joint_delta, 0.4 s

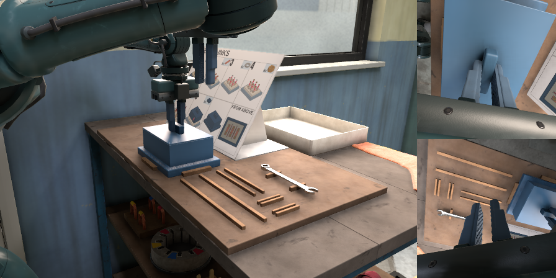R joints 106 36 -83 101 -74 104 -143, 430 -136 260, -1 -1 -100, -50 87 0, 13. L joints 94 25 -96 93 -86 85 -22, 472 73 107, 0 0 -100, 100 0 0, 15. Torso joints 385. Base. Camera 79 -711 355, 50 81 -31, 85 -53 0

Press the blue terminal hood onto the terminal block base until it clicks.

R499500500501499499500500 L499500500500499500500521 B500500500
